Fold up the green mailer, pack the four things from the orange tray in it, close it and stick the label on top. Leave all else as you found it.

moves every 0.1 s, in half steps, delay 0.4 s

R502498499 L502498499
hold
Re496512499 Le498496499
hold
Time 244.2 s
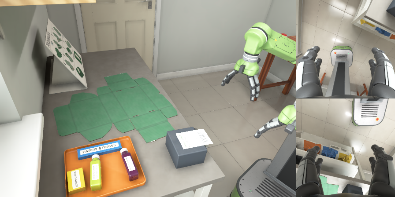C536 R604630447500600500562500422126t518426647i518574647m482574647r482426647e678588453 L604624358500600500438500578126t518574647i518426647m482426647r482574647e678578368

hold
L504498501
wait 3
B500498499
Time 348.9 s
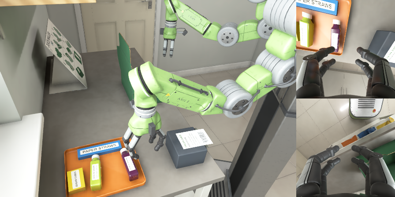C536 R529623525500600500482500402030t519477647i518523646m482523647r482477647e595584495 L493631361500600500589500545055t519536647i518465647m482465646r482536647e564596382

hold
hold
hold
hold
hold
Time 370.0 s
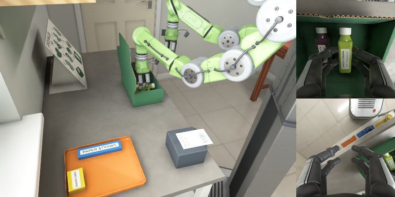C536 R531623521500600500475500403030t519477647i518523646m482523647r482477647e594585484 L492647474501600499531498405029t519521647i518476647m482477646r482522646e545594419

hold
L501498498
hold
Lt500490497i500514496m500513496r500488496
Lt500497499i500505499m500505499r500496499
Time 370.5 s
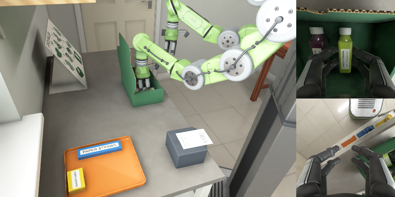C536 R531623521500600500475500403030t519477647i518523646m482523647r482477647e594585484 L492652474500600500531499405029t519521647i518476647m482477646r482522646e545596418

Lt500501500i500499500m500499500r500501500
Lt500501500i500499500m500499500r500501500
Lt500502500i500498500m500498500r500502500
Lt500502500i500498500m500498500r500502500
Lt500507500i500495500m500495500r500505500
Lt500508500i500493500m500493500r500507500
Li500496500m500495500
Lt500503499i500498499
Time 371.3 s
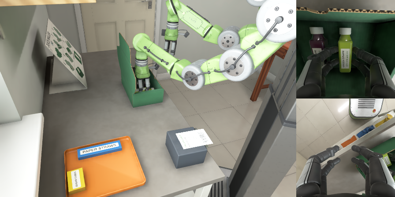C536 R531623521500600500475500403030t519477647i518523646m482523647r482477647e594585484 L492652474500600500531500405034t519523647i518474647m482475647r482524646e545596418

hold
hold
hold
L503492497
L501480496
L501458498
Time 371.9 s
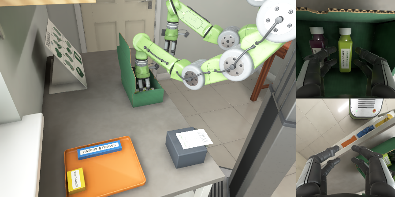C536 R531623521500600500475500403030t519477647i518523646m482523647r482477647e594585484 L492652474500600500531500405047t519532646i518469646m482468647r482531647e545596418

L503436497
L508420486
L513418470
L528444439
L541472408
L549490389
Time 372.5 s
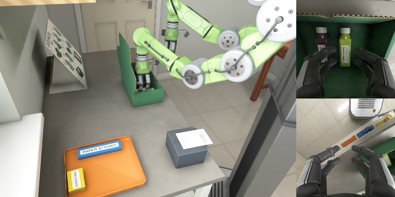C536 R531623521500600500475500403030t519477647i518523646m482523647r482477647e594584484 L492644473500600500531500405048t519532646i518468646m482468647r482531647e545594418

L552494384
L549498383
L540498384
L514500387
L485500385
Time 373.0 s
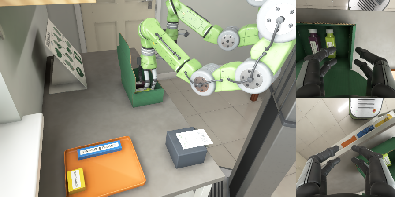C536 R531623521500600500475500403030t519477647i518523646m482523647r482477647e594584484 L500631456499600501531501405048t519532646i518468646m482468647r482531647e553596407

L464502386
L454502385
L444504392498502499500
L433506399
L417510413
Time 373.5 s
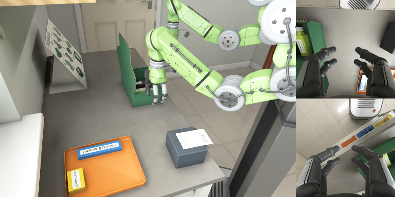C536 R531623521500600500475500403030t519477647i518523646m482523647r482477647e594584484 L506630427500600501531501405048t519532646i518468646m482468647r482531647e567596389

L403512424
L397514431
L397514433
L397514433
L402512434
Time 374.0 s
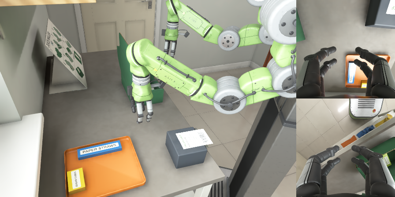C536 R531623521500600500475500403030t519477647i518523646m482523647r482477647e594585484 L490632401501600501530501405048t519532646i518468646m482468647r482531647e560595385

L420510446499502504500
L445506461
L471502479
hold
hold
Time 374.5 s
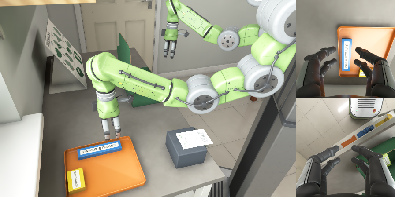C536 R531623521500600500475500403030t519477647i518523646m482523647r482477647e594585484 L463636383502600500530500405048t519532646i518468646m482468647r482531647e537592381

hold
L502512501t500502500i500498500m500498499r500502500
L500530500
L500546500500498500500m500498500r500502500
L502550501
